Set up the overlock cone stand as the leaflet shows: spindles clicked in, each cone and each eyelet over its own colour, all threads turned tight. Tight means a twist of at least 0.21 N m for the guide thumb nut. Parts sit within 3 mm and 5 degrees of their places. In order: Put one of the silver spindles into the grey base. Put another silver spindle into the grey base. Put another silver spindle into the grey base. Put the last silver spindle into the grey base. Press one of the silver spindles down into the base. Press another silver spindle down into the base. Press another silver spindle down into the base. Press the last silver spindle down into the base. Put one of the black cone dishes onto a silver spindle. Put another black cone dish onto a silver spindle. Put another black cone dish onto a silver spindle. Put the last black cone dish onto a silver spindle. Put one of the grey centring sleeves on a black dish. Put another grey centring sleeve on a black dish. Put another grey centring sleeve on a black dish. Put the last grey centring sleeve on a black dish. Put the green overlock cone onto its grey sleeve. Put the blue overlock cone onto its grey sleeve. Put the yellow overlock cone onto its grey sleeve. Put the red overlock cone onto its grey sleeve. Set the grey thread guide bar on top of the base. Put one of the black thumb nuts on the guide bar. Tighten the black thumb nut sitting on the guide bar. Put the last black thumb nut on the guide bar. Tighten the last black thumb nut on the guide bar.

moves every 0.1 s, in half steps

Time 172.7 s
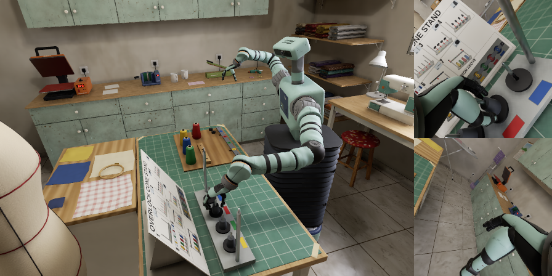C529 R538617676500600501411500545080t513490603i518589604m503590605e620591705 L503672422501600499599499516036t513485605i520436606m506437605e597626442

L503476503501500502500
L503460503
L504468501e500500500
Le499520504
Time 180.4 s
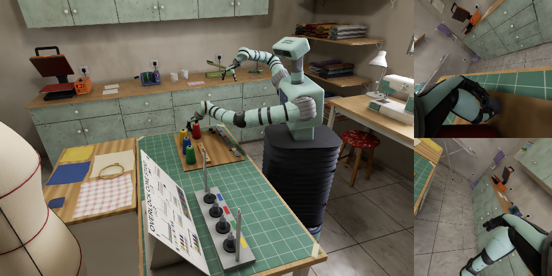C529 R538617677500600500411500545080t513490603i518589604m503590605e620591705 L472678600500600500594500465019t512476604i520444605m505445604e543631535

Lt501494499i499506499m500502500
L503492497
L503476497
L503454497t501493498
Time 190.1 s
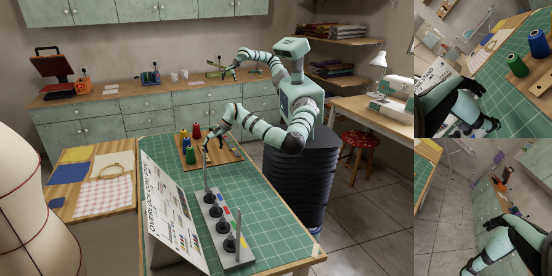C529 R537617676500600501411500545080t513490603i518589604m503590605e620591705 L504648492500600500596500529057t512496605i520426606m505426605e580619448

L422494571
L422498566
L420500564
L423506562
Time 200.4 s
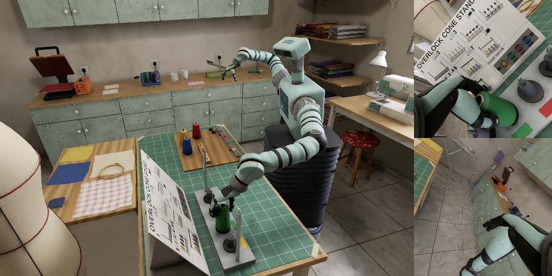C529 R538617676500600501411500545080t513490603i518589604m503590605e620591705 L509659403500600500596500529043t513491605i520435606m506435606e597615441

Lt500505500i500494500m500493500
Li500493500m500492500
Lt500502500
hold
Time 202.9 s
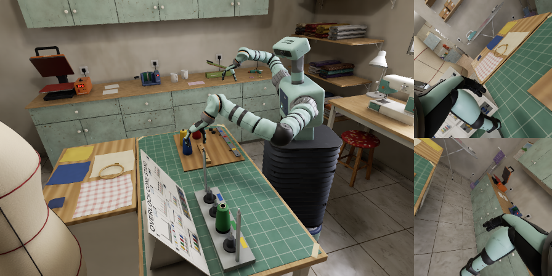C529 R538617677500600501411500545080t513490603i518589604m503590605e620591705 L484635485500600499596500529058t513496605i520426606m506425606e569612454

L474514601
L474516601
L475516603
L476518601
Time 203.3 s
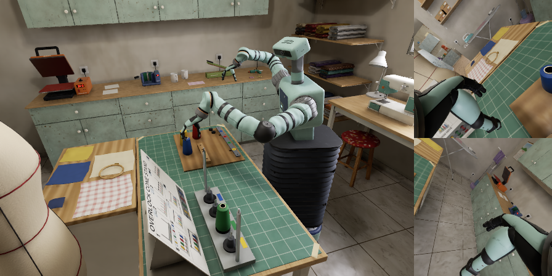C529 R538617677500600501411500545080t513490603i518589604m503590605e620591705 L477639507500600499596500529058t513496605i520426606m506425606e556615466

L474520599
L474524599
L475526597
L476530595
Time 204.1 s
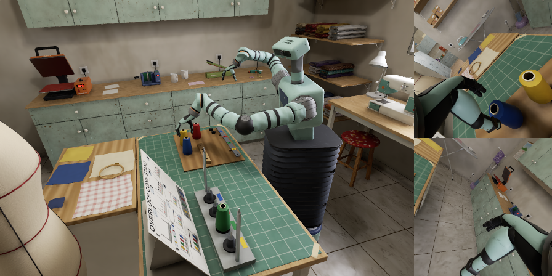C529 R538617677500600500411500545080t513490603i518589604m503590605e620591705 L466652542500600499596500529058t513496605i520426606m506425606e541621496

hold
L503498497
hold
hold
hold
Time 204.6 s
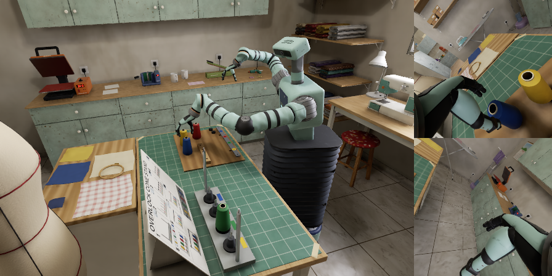C529 R538617677500600500411500545080t513490603i518589604m503590605e620591705 L466653542500600500596500529058t513496605i520426606m506425606e541622496

hold
L502498494
hold
hold
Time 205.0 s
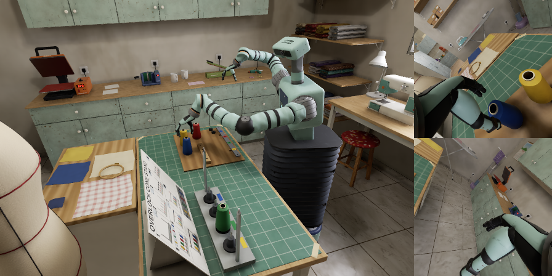C529 R538617677500600500411500545080t513490603i518589604m503590605e620591705 L466653541500600500596500529058t513496605i520426606m506425606e541622496

hold
L504514495
L505530491
L504542493
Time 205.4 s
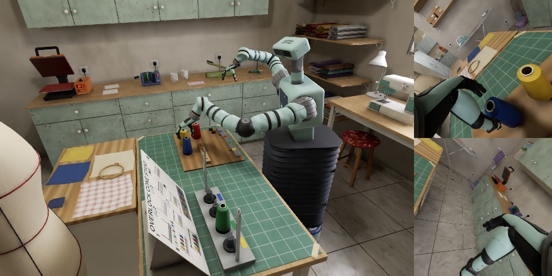C529 R538617677500600500411500545080t513490603i518589604m503590605e620591705 L466658540500600500596500529058t513496605i520426606m506425606e542624495

L503546497
L502536499
L502522499
L503510497
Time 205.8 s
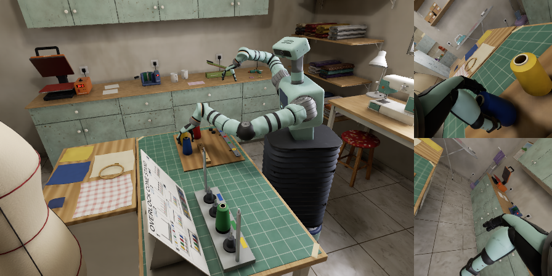C529 R538617677500600500411500545080t513490603i518589604m503590605e620591705 L466665540500600500596500529058t513496605i520426606m506425606e543628495

hold
hold
Lt500499500i500501500m500503500
Lt500496500i500503500m500505500
hold
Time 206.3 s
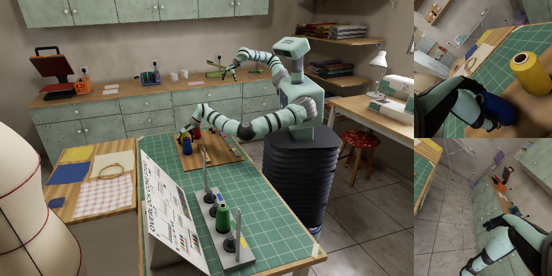C529 R538617677500600500411500545080t513490603i518589604m503590605e620591705 L466665540500600500596500529053t513494605i520427606m506429606e543628494

Lt500496500i500504500m500505500
Lt500496500i500504500m500505500
Li500504500m500506500
Lt500496500i500504500m500506500
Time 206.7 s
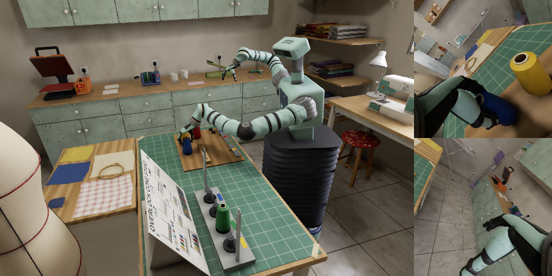C529 R538617677500600500411500545080t513490603i518589604m503590605e620591705 L466665540500600500596500529044t513490605i520432606m506435606e543628494

Lt500496500i500505500m500506500
Lt499500500i500505500m500501500
Lt499501500i500506500
Lt500500499i500501499m500502499
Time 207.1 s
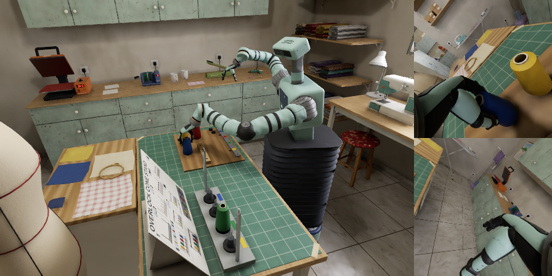C529 R538617677500600500411500545080t513490603i518589604m503590605e620591705 L466665540500600500596500529042t513491605i520437606m506437606e543628495

Lt501493499i500502499m500505498
Lt501488498i499503499m500506498
Lt501490499m500504499
Lt500490499i499504500m499505499
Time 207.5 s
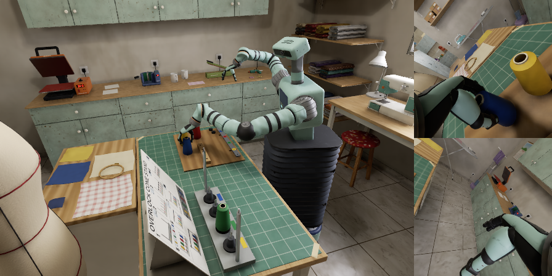C529 R538617677500600500411500545080t513490603i518589604m503590605e620591705 L466665540500600500596500529039t513489604i520436605m506438605e543628494

hold
hold
L509480492i500505499
L518464480
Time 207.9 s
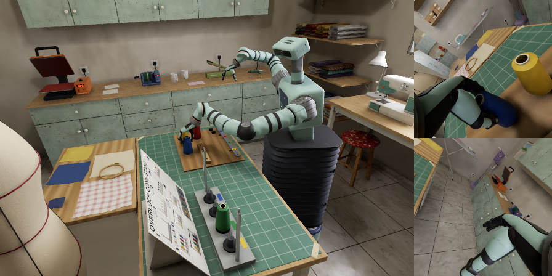C529 R538617677500600500411500545080t513490603i518589604m503590605e620591705 L467664540500600500596500529039t513489604i520437605m505438605e543628494

L537460459t500489499
L556460438m500506499
L566464426t500487498i499505499
L570470421t500486498i499506499m500507498e547478408
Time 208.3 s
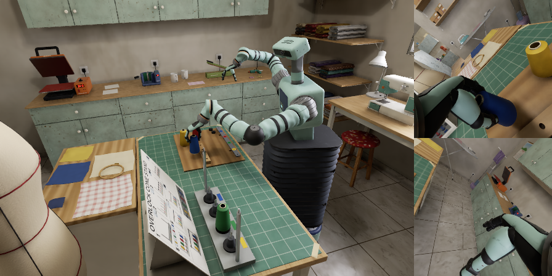C529 R538617677500600500411500545080t513490603i518589604m503590605e620591705 L478656528499600500596501529038t513488604i520437605m505438605e549625478

L573474418
L575476418
L574476420
L574478420
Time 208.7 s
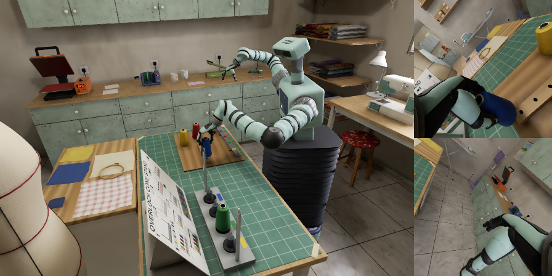C529 R538617677500600500411500545080t513490603i518589604m503590605e620591705 L496651509499600500596501529038t513488604i520437605m505438605e563619459

L573480418
L571480417
L570480414
L566478411
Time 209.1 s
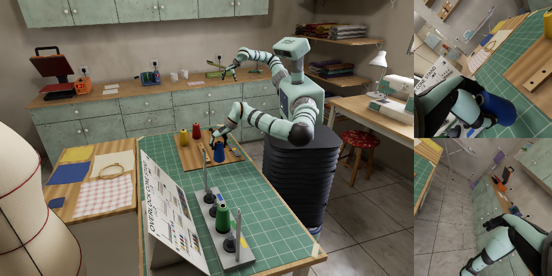C529 R538617677500600500411500545080t513490603i518589604m503590605e620591705 L512647491499600500596501529038t513488604i520437605m505438605e584608446

L561476410
L553476407
L538474403
L522472400
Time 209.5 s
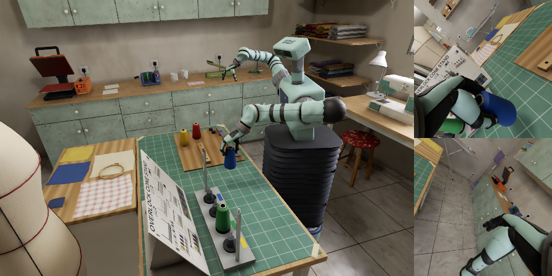C529 R538617677500600500411500545080t513490603i518589604m503590605e620591705 L522642470500600500596500529038t513488604i520437605m505438605e609586445

L493472406
L465474414
L439480425
L421484437
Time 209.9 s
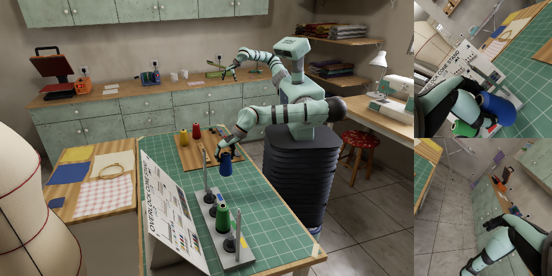C529 R538617677500600500411500545080t513490603i518589604m503590605e620591705 L515638454500600500596500529038t513488604i520437605m505438605e610585446

L417492444
L423500452
L445512469
L469520484
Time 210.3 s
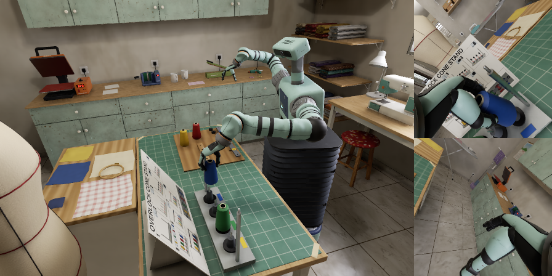C529 R537617676500600501411500545080t513490603i518589604m503590605e620591705 L498640442501600501596499529038t513488604i520437605m505438605e595602443

L489512495
hold
hold
hold
hold
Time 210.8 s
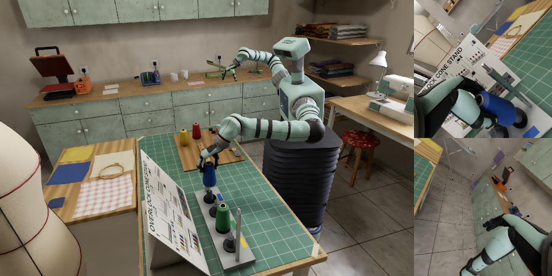C529 R538617676500600501411500545080t513490603i518589604m503590605e620591705 L497641442500600500596500529038t513488604i520437605m505438605e593604443

hold
hold
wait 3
L503496503
hold
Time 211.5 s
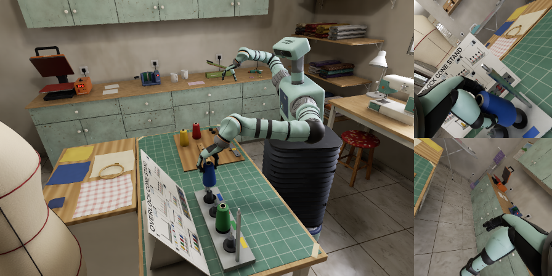C529 R538617676500600501411500545080t513490603i518589604m503590605e620591705 L497641442500600500596500529038t513488604i520437605m505438605e593604443

hold
hold
L501504498
L499512496
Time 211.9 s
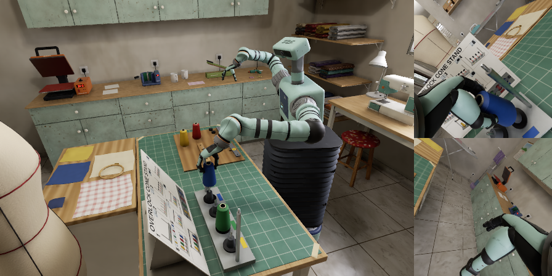C529 R538617676500600501411500545080t513490603i518589604m503590605e620591705 L497642442500600500596500529038t513488604i520437605m505438605e593604443

L501518496
L502522499
L502532501
L502544501e498510499
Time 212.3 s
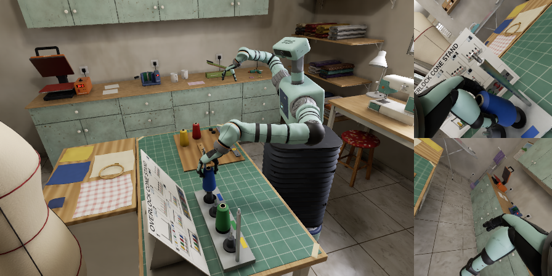C529 R538617676500600501411500545080t513490603i518589604m503590605e620591705 L497648441500600500596500529038t513488604i520437605m505438605e593606443

L502550501
L502546501
L502534501
L504520501t499490499i500505499m501506498
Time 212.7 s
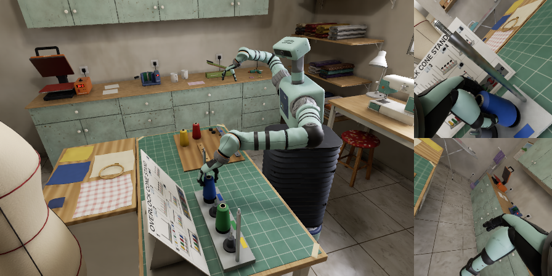C529 R538617676500600501411500545080t513490603i518589604m503590605e620591705 L497658441500600500596500529038t513488604i520437605m505438605e593608443

Lt500497500i500502500m500502500
L502498501t500501500i500499500m500499500
L502496501t500501500i500498500
Lt500501500i500498500m500498500
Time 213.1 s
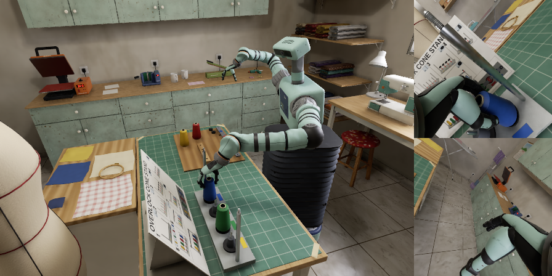C529 R538617676500600501411500545080t513490603i518589604m503590605e620591705 L497659441500600500596500529041t513490604i520436605m505437605e593609442

Lt500502500i500497500m500497500
Lt500505500i500494500m500493500
Li500493500m500491500
Lt500502500
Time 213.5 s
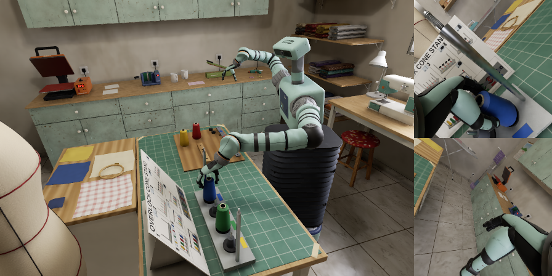C529 R538617676500600501411500545080t513490603i518589604m503590605e620591705 L497659441500600500596500529049t513493604i520431605m505432606e593609442

hold
Lm500499500
hold
hold
L502476501
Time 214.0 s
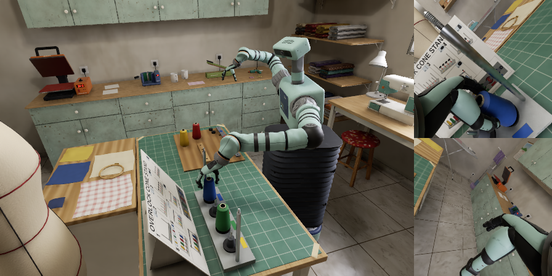C529 R538617676500600501411500545080t513490603i518589604m503590605e620591705 L497659441500600500596500529054t512494604i520428605m505427605e593609442

L501452502t500502500i500498500m500498500
L502426507
L502404509i500498500
L499394516
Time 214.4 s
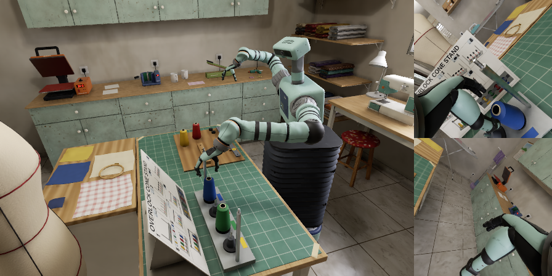C529 R538617676500600501411500545080t513490603i518589604m503590605e620591705 L497644442500600500596500529057t512496604i520426605m505426605e593604443

L496396526500502500500
L491400537
L487408548
L485420564500502500500
